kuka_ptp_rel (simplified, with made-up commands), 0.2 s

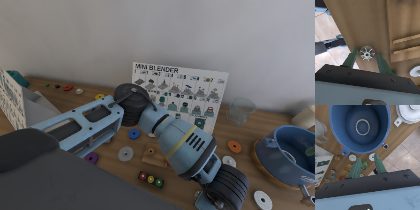R joints 124 65 -90 112 -86 93 77, 463 -336 215, 1 1 -100, -50 -87 -1, 38. L joints 103 -6 -106 103 -108 79 1, 297 -98 17, 0 0 -100, 94 -35 0, 56. Torso joints 392. Base. Head 22 48. Camera 193 30 554, 62 25 -74, 37 -93 0

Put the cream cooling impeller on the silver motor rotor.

L: PTP_REL {A1 -0.10, A2 -0.04, A3 -0.10, A4 -0.06, A5 -0.12, A6 -0.07, A7 0.00}
L: GRIP(48.3)
